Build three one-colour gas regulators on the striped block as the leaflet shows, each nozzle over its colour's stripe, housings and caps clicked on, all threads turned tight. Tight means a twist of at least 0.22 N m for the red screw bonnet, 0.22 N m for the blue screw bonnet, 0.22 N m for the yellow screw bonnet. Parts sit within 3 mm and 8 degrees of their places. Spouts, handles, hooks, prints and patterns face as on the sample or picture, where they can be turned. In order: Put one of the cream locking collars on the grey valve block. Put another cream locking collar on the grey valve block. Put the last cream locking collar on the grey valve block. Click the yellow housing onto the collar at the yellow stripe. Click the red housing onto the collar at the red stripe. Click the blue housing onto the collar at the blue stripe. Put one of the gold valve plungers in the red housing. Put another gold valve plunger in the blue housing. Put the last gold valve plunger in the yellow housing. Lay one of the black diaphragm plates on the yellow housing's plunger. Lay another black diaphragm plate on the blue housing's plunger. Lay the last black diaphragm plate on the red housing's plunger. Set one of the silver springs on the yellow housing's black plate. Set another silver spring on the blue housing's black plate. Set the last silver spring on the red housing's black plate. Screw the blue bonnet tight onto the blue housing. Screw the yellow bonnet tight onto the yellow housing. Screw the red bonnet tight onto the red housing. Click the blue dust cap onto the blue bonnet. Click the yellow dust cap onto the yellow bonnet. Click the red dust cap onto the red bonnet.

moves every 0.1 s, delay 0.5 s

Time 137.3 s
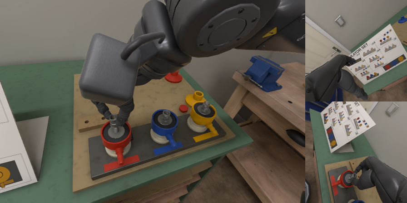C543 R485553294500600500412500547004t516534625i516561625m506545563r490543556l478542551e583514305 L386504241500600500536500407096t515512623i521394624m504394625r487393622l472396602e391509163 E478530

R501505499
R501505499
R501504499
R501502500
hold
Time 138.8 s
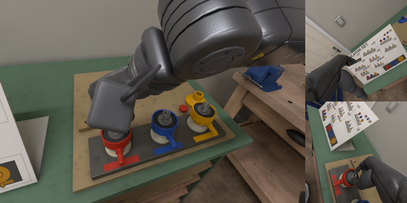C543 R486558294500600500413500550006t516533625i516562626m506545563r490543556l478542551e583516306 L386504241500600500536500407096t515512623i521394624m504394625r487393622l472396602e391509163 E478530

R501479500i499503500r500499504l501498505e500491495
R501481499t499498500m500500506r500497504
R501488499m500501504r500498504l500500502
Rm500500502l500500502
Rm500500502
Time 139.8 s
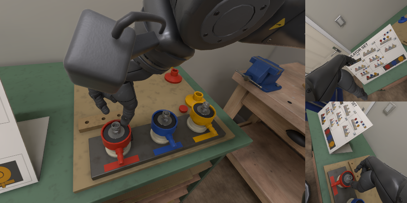C543 R486550295500600500413500550017t515524625i515569626m506544571r490539564l478539557e583513304 L386504241500600500536500407096t515512623i521394624m504394625r487393622l472396602e391510163 E478530

Rt500469499i506530499m498540548r500501501
Rt500471497i504523497m499554540
Ri506514497m502549518
Rm502528502
Rm502512499
hold
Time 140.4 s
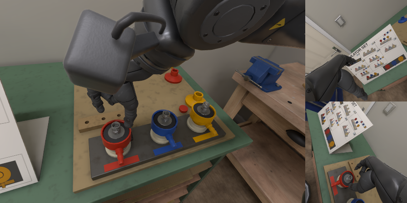C543 R486550295500600500413500550041t515511626i517587628m505548597r490540565l479539559e583513304 L386504241500600500536500407096t515512623i521394624m504394625r487393622l472396602e391510163 E478530

hold
hold
hold
hold
hold
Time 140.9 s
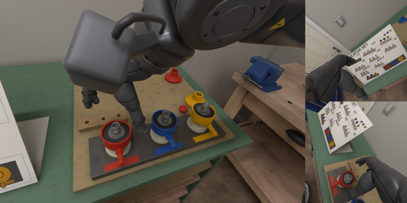C543 R486550295500600500413500550096t515488623i524606624m506606625r490540566l479539559e583513304 L386504241500600500536500407096t515512623i521394624m504394625r487393622l472396602e391510163 E478530

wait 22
R502496500t500505501i500497501m500499500
R502492502t500511501i500490501m500494499
R501491513500502500500t500516501i500485501m500488500
R500493525500504500500t500513500i500488500m500488500
R500500539500506500500t500512500i500489500m500487500
R500506548500507500500t500513500i500488500m500488500e502510505
R501510552500508500500t500508500i500488500m500488500e501511506
R501510552500508501500t500506500i500495500m500488500e499512507
R500510552501507501500t500503500i500495500m500495500e496510507
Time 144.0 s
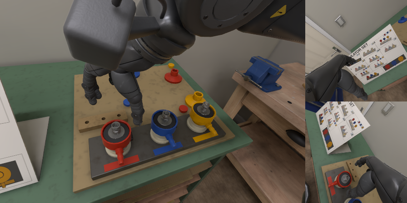C543 R486548298500600500414500552079t515501624i524593626m506598625r490540566l479539559e583513304 L386504241500600500536500407096t515512623i521394624m504394625r487393622l472396602e391510163 E478530

R500511551501507500500t500503500m500495500
R500511551501507500500t500499500i500499500m500499500
R500511551500507500500t500504500i500498500m500496500r500500499l500500499
R500510551501507500500t500501500i500499500m500499500r500500499l500500501
R500510552501507501500t500503500i500498500m500499500l500500501
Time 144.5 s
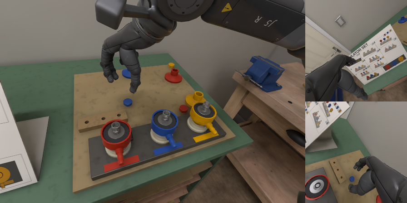C543 R485551323500600499422500562049t515514624i524579625m506579625r490540566l479539559e583518307 L386504241500600500536500407096t515512623i521394624m504394625r487393622l472396602e391509162 E478530

R500510551501507501500t500501500i500501500m500501500r500500501l500500501
R500510551500507500500i500501500e479506508
R500511550501508500500e477505508
R500512547501508501500e477506507
R500514536501506500500e480510507
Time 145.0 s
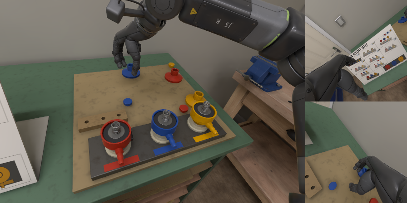C543 R485557350500600500430501571043t515518624i524575626m506575625r490540566l479539559e578523311 L386504241500600500536500407096t515512623i521394624m504394625r487393622l472396602e391509162 E478530

R500512524501504500500e486509505
R501511511e494507503
R501507502
R501503499
hold
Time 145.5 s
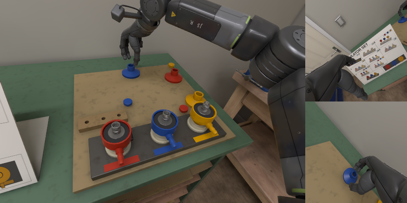C543 R484564375500600499440501580043t515518624i524576626m506576625r490540566l479539560e567527315 L386504241500600500536500407096t515512623i521394624m504394625r487393622l472396602e391510162 E478530

hold
hold
R501499499
hold
hold
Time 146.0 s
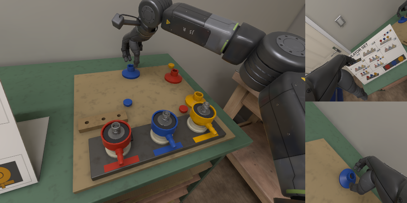C543 R484569380500600500442500581043t515518624i524576626m506576625r490540566l479539560e564530317 L386504241500600500536500407096t515512623i521394624m504394625r487393622l472396602e391510162 E478530

R500505499
R500510500t500503500i500497500m500497500
R500514500t500505500i500495500m500495500
R501512500i500495500m500495500
R501507499t500504500i500495500m500495500
R502501499500500501500t500504500i500495500m500495500
Rt500504500i500494500m500495500
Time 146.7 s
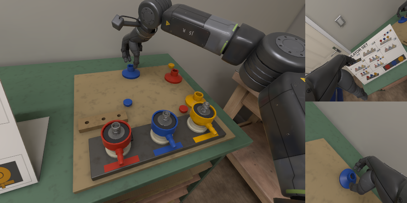C543 R484570380500600500442500581043t515518624i524576626m506576625r490540566l479539560e564531317 L386504241500600500536500407096t515512623i521394624m504394625r487393622l472396602e391510162 E478530

Rt500504500i500494500m500495500
Rt500504500i500494500m500495500
Rt500502499i500499499m500499499
Rt500508498i499497499m500497499r500500498l500500498
Rt501513496i499496498m500496497r500500497l501500497
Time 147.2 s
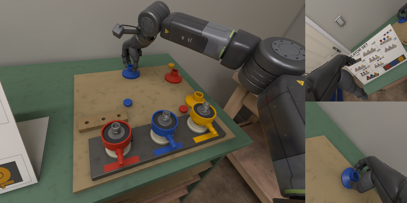C543 R484575380500600500442500581029t515525624i524568626m506568625r490540566l479539560e564533318 L386504241500600500536500407096t515512623i521394624m504394625r487393622l472396602e391510162 E478530

Rt501513497i499494499m500494498
R501495499t501513497i499493498r500500497l501501497
R501490499r500500497
R503484495500498500500m499493498r500500497l500500498
R506480486500495500500r500500497l500500498
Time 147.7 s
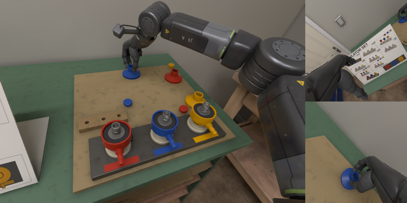C543 R484575380500600500442500581024t515526624i524565625m506566625r490540565l478539559e565533318 L386504241500600500536500407096t515512623i521394624m504394625r487393622l472396602e391510162 E478530

R511478474500490500500
R515479462500486500500m500494498r500501497l500501498
R518480455500484500500
R519481452500483500500r500501498l500501498e534496488 Le500500502
R519482451500483500500e533497487
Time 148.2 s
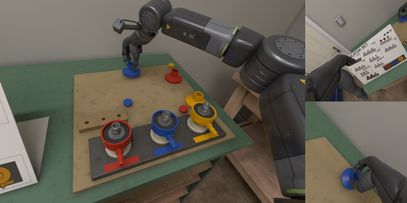C543 R484571379500600500440500580023t515527624i524564625m506566625r490540561l479540555e565532317 L386504241500600500536500407096t515512623i521394624m504394625r487393622l472396602e391510162 E478530

R519482450499484500500r499501499l500501498e529497487
R519481449499484500500
R519481450499484500500
R519482450499484500500r500501499
R518482451499484500500
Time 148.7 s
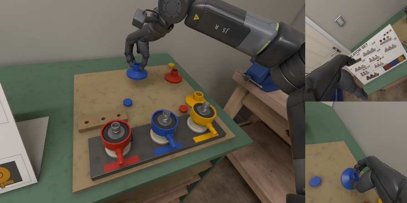C543 R492560358500600501422499562023t515527624i524564625m506565625r490541558l478541552e580529313 L386504241500600500536500407096t515512623i521394624m504394625r487393622l472396602e391509162 E478530

R517483452499484500500e512518499
R518482451499484500500e504531507 Le499501501
R519485453499484500500e495538513
R517487456499483500500e487535515
R514495464499484499500e484534515
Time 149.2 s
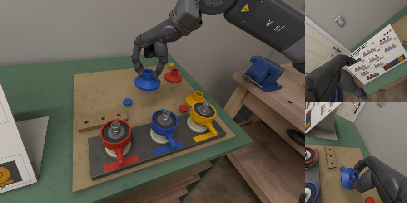C543 R501552333500600501408499538023t515527624i524564625m506565625r490542556l478542551e594529306 L386504241500600500536500407096t515512623i521394624m504394625r487393622l472396602e391509162 E478530

R511505474499488499500e483533513
R506512484499492500500e487531509
R503514492e494523504
R501511497e497514501
R501507499e500508500
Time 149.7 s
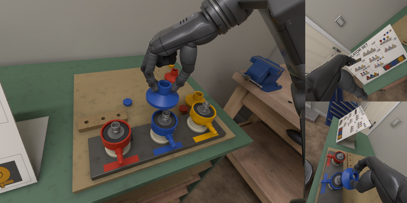C543 R509545310499600501401499511023t515527624i524564625m506565625r490542556l478542551e596542309 L386504241500600500536500407096t515512623i521394624m504394625r487393622l472396602e391510163 E478530

R501504500e498505501
hold
R500500499
hold
hold
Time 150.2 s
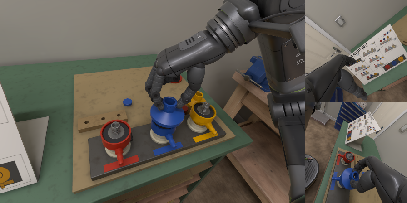C543 R512550304499600500400499501023t515527624i524564625m506565625r490542556l478542551e591556312 L386504241500600500536500407096t515512623i521394624m504394625r487393622l472396602e391510163 E478530

hold
R501499500
hold
R501501500
R500503499
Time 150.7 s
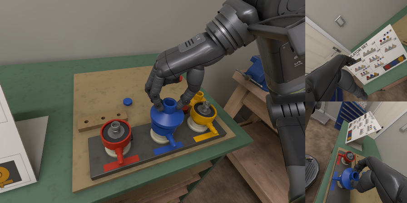C543 R512551304499600500400499501023t515527624i524564625m506565625r490542556l478542551e591557312 L386503241500600500536500407096t515512623i521394624m504394625r487393622l472396602e391509163 E478530

R500505499e498506500
R500505500e497508501
R501505500e498507500
R501505500e498507500
R501504499e498506500
R501505499e498506500
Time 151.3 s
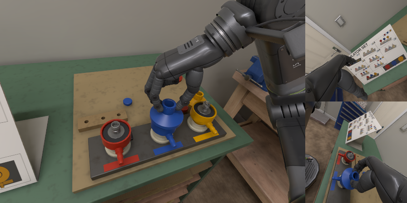C543 R512552304499600499400499501023t515527624i524564625m506565625r490542556l478542551e591557312 L386504241500600500536500407096t515512623i521394624m504394625r487393622l472396602e391509163 E478530

hold
hold
R501499499
hold
hold
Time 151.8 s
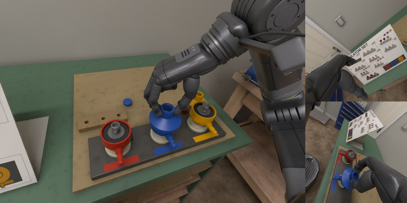C543 R511555304499600500400499501023t515527624i524564625m506565625r490542556l478542551e590561312 L386504241500600500536500407096t515512623i521394624m504394625r487393622l472396602e391510163 E478530

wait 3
R501500499500523499500
R501500499500546499500t502514496m500493497r500501500
R501500499501558500500e508467497
R501500499501558500500e503451497
R501500499500559500500t504513497e497436495
R501500499500559500500i499493498m500492497e488429493 Le500500501
R501500499500559500500e477424488
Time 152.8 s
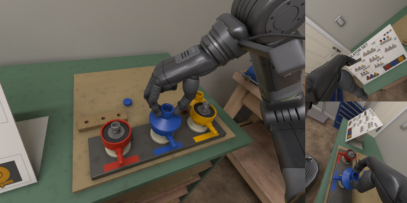C543 R511556304500600499401500512023t514527624i524564625m506565625r490542556l478542551e591561312 L386504241500600500536500407096t515512623i521394624m504394625r487393622l472396602e391510163 E478530

R501500498500559500500e470425483
R501500498500559500500e465427476
R501500499500559499500e461433471
R501499499500560499500e458448476
R501500499500560499500e460462479
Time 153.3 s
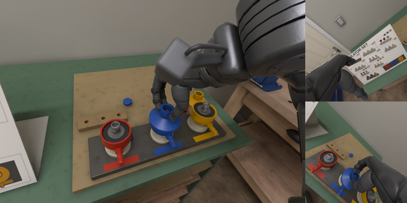C543 R511556304500600499459501591022t514528624i524564625m506566625r490543556l478542551e590535310 L386504241500600500536500407096t515512623i521394624m504394625r487393622l472396602e391510163 E478530

R502500499500559500500e464474484
R501500499500559500500t502510498i499494499m500494498
R501500499499559500500t500503499i500498499m500498499e477493496
R501500499499556500500t499500500i500501500m500501500 L502499500
R501499499500535500500t500499500i500502500m500502500
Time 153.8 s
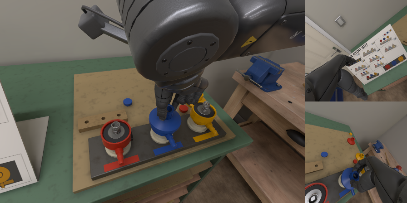C543 R511556305500600500558500581022t515528624i524565625m507566625r490543556l478542551e573501299 L386504241500600500536500407096t515512623i521394624m504394625r487393622l472396602e391510163 E478530

R501499499500510500500t500499500i500502500m500502500
R502500499500479501500t500498500i500503500m500503500e504500500
R502500499500455501500t500494500i500506500m500506500r500499501l500499501
R502499499500444500500t500487500i499511500m500511500r500500503e517503501
R501499500501441500500t500484500i499515500m500515500r500499504l500499504
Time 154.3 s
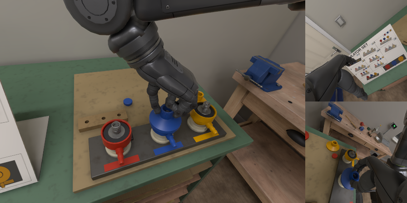C543 R512556304500600500600500491024t516527624i525565625m507566625r490543556l478542551e560493294 L386504241500600500536500407096t515512623i521394624m504394625r487393622l472396602e391509163 E478530

R501499500501441500500t500483500i499517500m500517500r500499503l500499503e531510503
R501499500500441500500t500483500i500518500m500517500r500497504l501499506
R501499499500441500500t500487500i500513500m500513500r500498504e544521504
R501499499500442500500l501499504
R501499499500441500500r500500502l500500502e553536502
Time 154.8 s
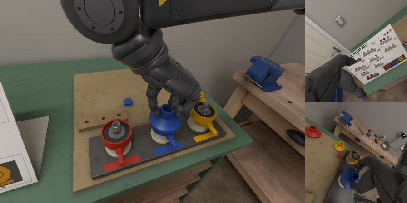C543 R512556304500600499595500530038t515520624i524573625m507574625r490542557l478541551e563494295 L386504241500600500536500407096t515512623i521394624m504394625r487393622l472396602e391510163 E478530

R502500500500442500500r500500502
R502500500500442500500r500500502l500500501e551546496
R502499500500441500500
R501499499500443501500
R500500500500446501500
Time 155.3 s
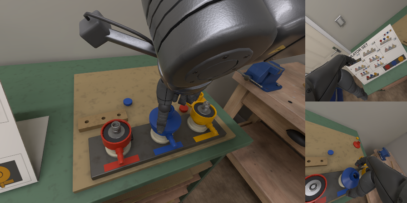C543 R511556304500600500521500598084t515497624i524596626m507596625r490540564l479539558e583504297 L386504241500600500536500407096t515512623i521394624m504394625r487393622l472396602e391510163 E478530

R500500501500461501500e510528503
R500499501500478501500
R501499500500489500500
R501499499500492500500e497507504
R501499499500493500500
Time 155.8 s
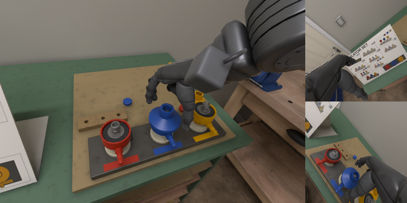C543 R511556304500600500427500568085t515496624i524596626m507597625r490540566l478539560e606526296 L386503241500600500536500407096t515512623i521394624m504394625r487393622l472396602e391510163 E478530

R500500500499492500500
R500500500500492500500
R500500499500492500500e496506505
R501499499500492500500
R500499499500491499500e493512509 Le500500500
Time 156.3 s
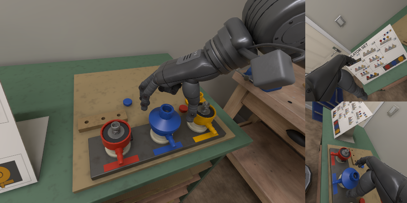C543 R511556305499600501405499532085t515496624i524596626m507597625r490540566l478539560e608535297 L386504241500600500536500407096t515512623i521394624m504394625r487393622l472396602e391510163 E478530

R499499498501491499500e482525519
R500499499500492499500e476542526
R500500500500492499500e466548528
R501500500500492500500e459551526
R502503501499494501500e465545517
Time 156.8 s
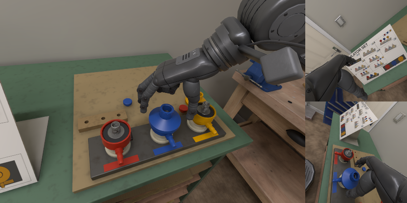C543 R511556304499600500402499518085t515496624i524596626m507597625r490540566l478539560e607538299 L386504241500600500536500407096t515512623i521394624m504394625r487393622l472396602e391510163 E478530

R502510501499498501500e481533506
R501514500t500505500i500496500m499495500e491524501
R501514498e493521500
R501510499t500505500i500496500m500495500e494516500
Rt500505500i500496500m500495500
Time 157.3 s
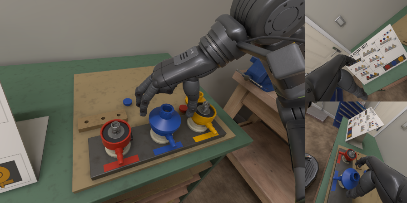C543 R511556304501600501400501503085t515496624i524596626m507597625r490540566l478539560e594557311 L386504241500600500536500407096t515512623i521394624m504394625r487393622l472396602e391510163 E478530

Rt500505500i500496500m500495500
R501499499t500505500i500496500m500495500
Rt499500500i500495500m500501500
Rt500504500i500499500m500498500
Rt500510500i500497500m500495499r500501498l500500498
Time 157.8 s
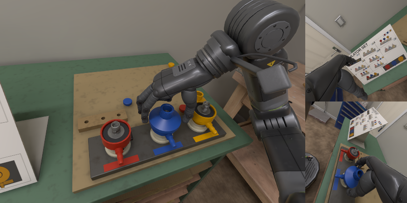C543 R512562304500600500400500501076t515501624i524593626m506592625r490540566l478539560e587571312 L386504241500600500536500407096t515512623i521394624m504394625r487393622l472396602e391510163 E478530

R501499499500504500500t501516500i499494500m500492499r500500497l501500497
R501499499500523500500t501521499i499491500m500490499
R501499499500544500500i499491500m500490499r500500497l501501497e518473496
R500499499500556500500t501522498i499489500m500488499r500500497e520454496
R500499499500558500500l501500498e511442499
R501499499500559500500r500500497l500500498e497433501
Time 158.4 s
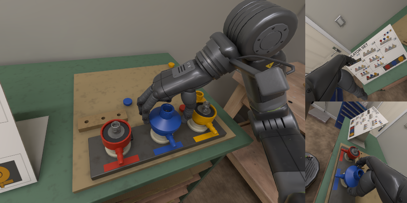C543 R512562304500600500400500501069t515505624i524589625m506590625r490540565l478539559e587571312 L386504241500600500536500407096t515512623i521394624m504394625r487393622l472396602e391510163 E478530

R501499499500559500500m500487499l500500498e484429502
R500499499500559500500e471427499 Le500500500
R501499499500558500500t502520499r500501498l500501498e464426492
R501499499500559500500e462426484
R501499499500559500500e460430476
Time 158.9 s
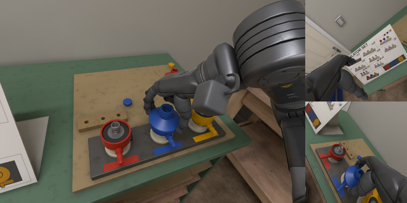C543 R511563304500600500432500574068t515507624i524589625m506590625r490540561l479540555e593555311 L386504241500600500536500407096t515512623i521394624m504394625r487393622l472396602e391510163 E478530

R501499499499559500500t500521499r499501499l500501499e461437470
R502499499499559500500e463448469
R502499499500559500500e466467479
R502499499500559500500t499521498r500501499
R502499499500558500500e478494498
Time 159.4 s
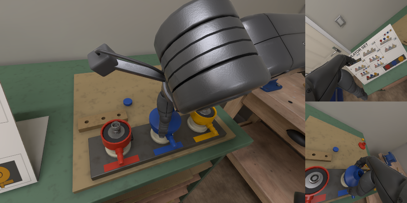C543 R511563304500600500529500596068t516506625i524589625m506589625r491541557l479541552e580518308 L386504241500600500536500407096t515512623i521394624m504394625r487393622l472396602e391510163 E478530

R501499499500558500500t499516499i499492500m500491499
R501499498500558500500t500506500i500498500m500497500e493499499
R501499498499554501500t501500500i500501500m500501500r500499501
R501499499500534501500t500499500i500502500m500502500
R501499499500511500500t500499500i500503500m500502500
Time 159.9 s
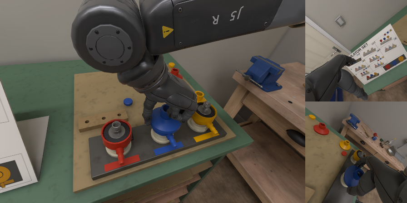C543 R512563305500600500597500523068t517506625i524588625m507589625r490542556l478542551e563496297 L386504241500600500536500407096t515512623i521394624m504394625r487393622l472396602e391509163 E478530

R501499498500479500500t500499500i500503500m500503500e496498499
R501500499500455500500t499495500i500506500m500506500r500500501l500499501
R501499499500444500500t498493500r500499504e502500500
R502499500500442500500t498494500i499504500l500498505
R502499500500442500500t499498500r500499507l500499504e516502500
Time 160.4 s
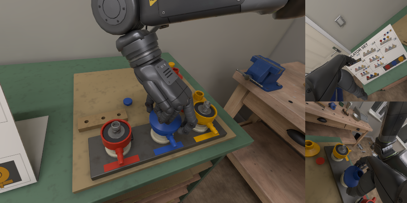C543 R512562304500600500583500444072t517503624i524590625m507590625r490541557l478542551e560496296 L386503241500600500536500407096t515512623i521394624m504394625r487393622l472396602e391509162 E478530

R501500500500442500500r500500505
R501499499500441501500l501500502e530507500
R501499499500442501500r500500502
R501499499501442500500l501500502
R501500500501442500500t499500500l500500502e551528502
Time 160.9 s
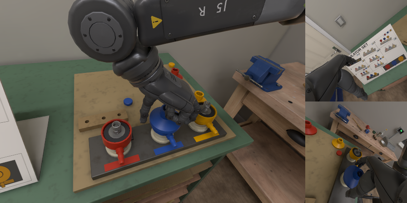C543 R512563304500600500597500523086t516496624i524597625m507596625r490540561l478540554e561496297 L386504241500600500536500407096t515512623i521394624m504394625r487393622l472396602e391509163 E478530

R502499500500442500500
R502499500500442500500e557543496
R501499500500443500500l500500501
R501499500500444500500e546544490
R501500500500446500500
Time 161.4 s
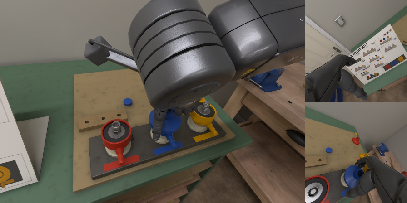C543 R511563304500600500530500596085t516496625i524597625m507596625r490540566l479540558e577502299 L386504241500600500536500407096t515512623i521394624m504394625r487393622l472396602e391510163 E478530

R501500500500448501500t500501500i500499500m499499500
R501499500500460501500t500505500i500495500m499495500
R501499500500477501500
R500499500500490500500t500504500i500495500m500495500e500508503
R500499499499493500500t500504500i500495500m500495500
